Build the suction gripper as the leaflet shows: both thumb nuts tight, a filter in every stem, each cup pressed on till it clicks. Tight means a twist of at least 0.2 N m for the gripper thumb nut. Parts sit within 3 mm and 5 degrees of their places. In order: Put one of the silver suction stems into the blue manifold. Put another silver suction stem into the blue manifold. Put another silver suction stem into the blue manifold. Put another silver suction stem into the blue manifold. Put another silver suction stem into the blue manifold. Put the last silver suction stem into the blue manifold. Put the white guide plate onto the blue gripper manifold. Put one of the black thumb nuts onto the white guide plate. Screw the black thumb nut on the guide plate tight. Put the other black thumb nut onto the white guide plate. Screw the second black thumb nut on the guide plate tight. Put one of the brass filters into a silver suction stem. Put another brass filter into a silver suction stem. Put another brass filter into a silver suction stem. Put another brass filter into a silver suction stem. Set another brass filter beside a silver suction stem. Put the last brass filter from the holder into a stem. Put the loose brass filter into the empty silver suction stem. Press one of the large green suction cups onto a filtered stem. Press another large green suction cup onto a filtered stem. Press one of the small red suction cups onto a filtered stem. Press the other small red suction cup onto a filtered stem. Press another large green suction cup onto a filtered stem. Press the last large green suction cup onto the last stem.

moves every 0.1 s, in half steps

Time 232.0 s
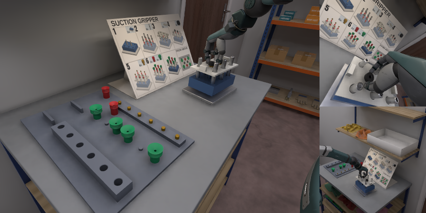C532 R552556424500600500450500586016t511525624i520567625m506545570e610467331

Rt489507500i511493500
Rt496510499i503491499
Rt506514498i495487497
Rt512516497i492484495
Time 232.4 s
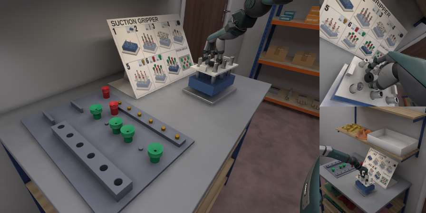C532 R552556424500600500450500586004t501533624i530559625m506545570e610467331

Rt514511499i493487496
hold
Rt514511498i494488495
R500502500t513512496i493487494
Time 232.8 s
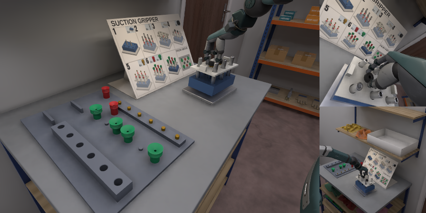C532 R552556424500600500450500586005t505532625i527559626m506545570e611467331

Rt513513496
Rt513515495i494486494
Rt513516495i496485494
Rt512517494i496485494
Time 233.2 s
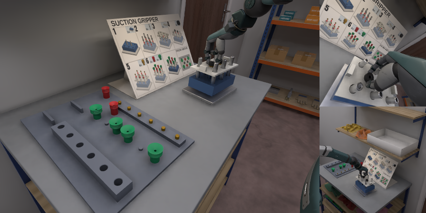C532 R552556424500600500450500586010t510529625i520562626m506545570e610467332

Rt511518494i498484494
Rt504500499i497501499
Rt502497500i499504500
Rt501496500i500505500
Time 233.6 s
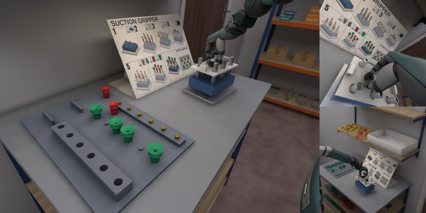C532 R552556424500600500450500586014t516526625i515565625m506545570e610467332

Rt497498500i503503500
Rt491500500i509500500
Rt486504500i513496500
Rt486507500i513494500
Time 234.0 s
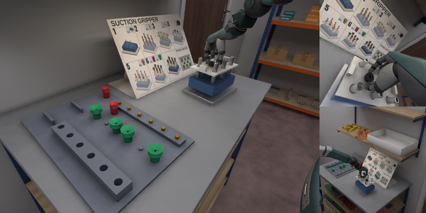C532 R552556424500600500450500586016t508525625i524566625m506545570e610467332

Rt493509499i506492499
Rt503512499i498489498
Rt511516498i493484496
Rt512516497i492484495
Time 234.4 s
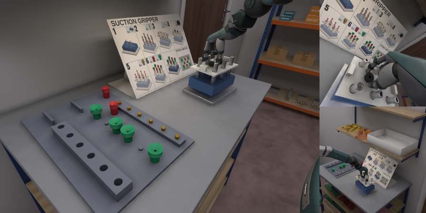C532 R552556424500600500450500586003t502534625i529558625m506545570e610467332

Rt514511498i494488495
Ri493488495
Rt514511497i493487494
Rt514513496i493487494
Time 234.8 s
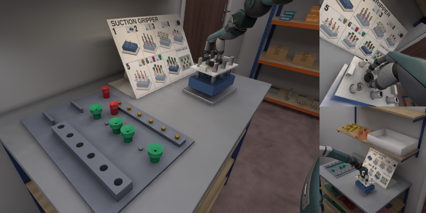C532 R552556424500600500450500586006t505532625i526560626m506545570e610467332

Rt514514495i494486494
Rt514516495
Rt513517494i496485494
Ri497484494
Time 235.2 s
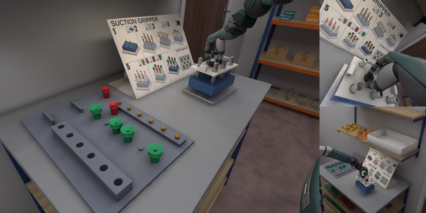C532 R552556424500600500450500586011t511528625i520562626m506545570e610467332

Rt510519494
Rt504499500i498502500
Rt502496500i499505500
Rt499497500i501504500
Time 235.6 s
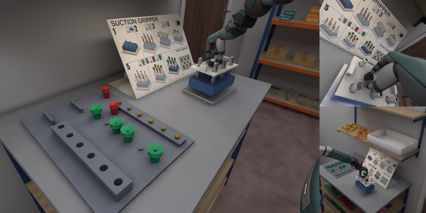C532 R552556424500600500450500586014t515526625i515565626m506545570e610467332

Rt494499499i506502499
Rt488503500i512498500
Rt486506500i514495500
Rt490507500i510493500
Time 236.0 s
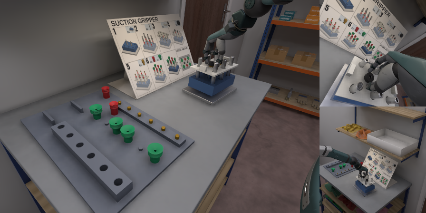C532 R552556424500600500450500586014t505527625i526565625m506545570e610467332

Rt499510499i502490498
Rt508514498i495486496
Rt512516497i492484495
Rt514511499i493487496
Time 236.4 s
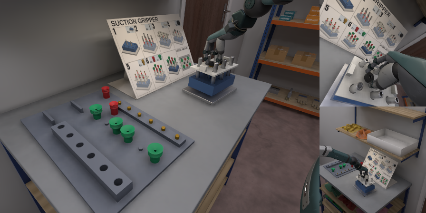C532 R552556424500600500450500586003t502534624i529558625m506545570e610467332

Rt514511498i493487495
Ri493487495
Rt514513496i493487494
Rt513514495i493486493
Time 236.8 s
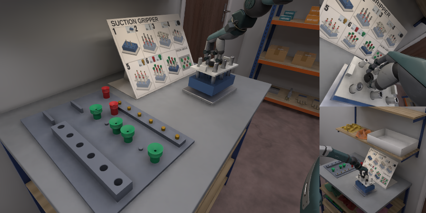C532 R552556424500600500450500586006t506531625i527560626m506545570e610467332

Rt513516495i493486494
Rt512517494
Ri497484494
Rt508519494
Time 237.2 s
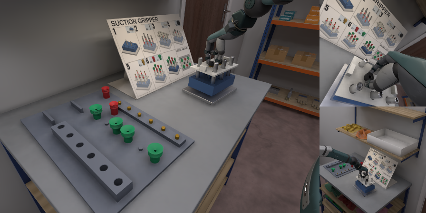C532 R552556424500600500450500586011t514528625i518563625m506545570e610467332

Rt502500500i497501500
Rt501497500i498504500
Rt500496500i499505500
Rt497497499i504503499
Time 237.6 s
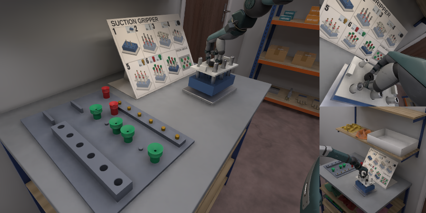C532 R552556424500600500450500586015t516526625i515566625m506545570e610467332

Rt490501499i510500499
Rt486505500i514496500
Rt487507500i512494500
Rt495509500i505492500
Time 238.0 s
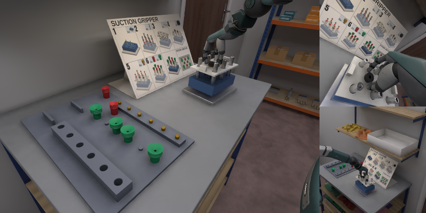C532 R552556424500600500450500586012t502528625i529564625m506545570e610467332

Rt505513499i497487498
Rt511516497i492484495
Rt514511499
Rt513510498
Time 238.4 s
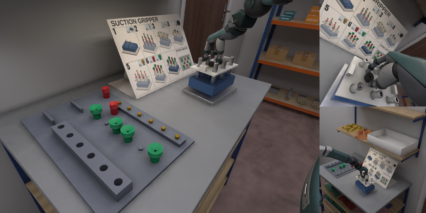C532 R552556424500600500450500586002t503534624i528558625m506545570e610467332

Rt514510498i494488495
Rt513512497i493488495
Rt513513496i493487494
Rt513514495
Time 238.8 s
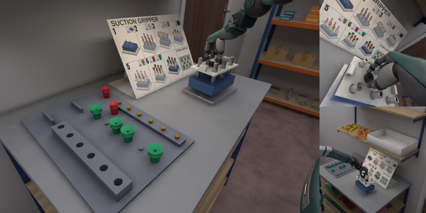C532 R552556424500600500450500586007t507531625i524561625m506545570e610467332

Rt513516494i495485494
Ri496485494
Ri497484494
Rt504500500i497501500
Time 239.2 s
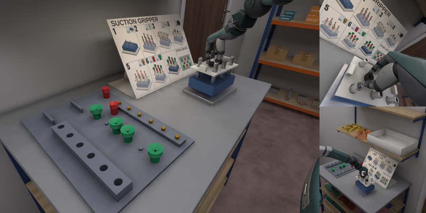C532 R552556424500600500450500586010t514528625i517562625m506545570e610467332

Rt502498500i498503500
Rt502496500i499505500
Rt499497499i502504499
Rt492499499i507501499
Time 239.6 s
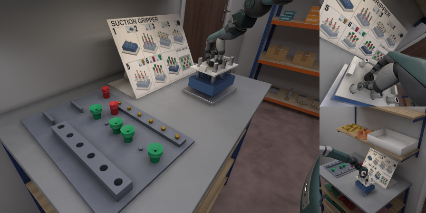C532 R552556424500600500450500586015t516525625i516566625m506545570e610467332

Rt486503500i512497500
Rt485507500i513494500
Rt491508500i508493500
Rt501511499i500490498
